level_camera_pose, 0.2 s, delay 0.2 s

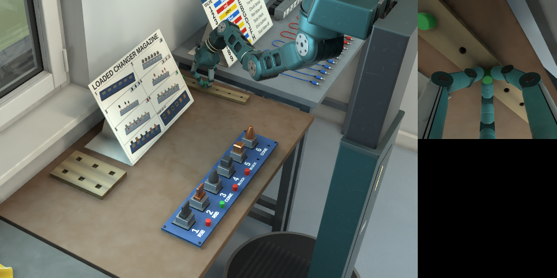R 47 1231 1853, 0 100 0, 99 0 -13, 13, tips 0 -15 152, 13 7 152, -13 8 152. Base. Camera 1264, 3 63 77, 100 -5 0
R512808713500600500599500487013t500500500i500500500m500500500 B500500500

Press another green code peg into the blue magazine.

R512807713500600500599500487000t500509495i487492492m513493492
